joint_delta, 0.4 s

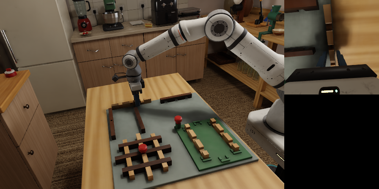R joints 28 45 72 0 63 -28, 640 -304 31, 0 0 -100, 0 -100 0, 32. Torso joints 402. Base. Camera 744 516 554, -14 -85 -51, -97 21 -9

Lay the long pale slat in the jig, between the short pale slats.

R500500499500502500468 B500500500
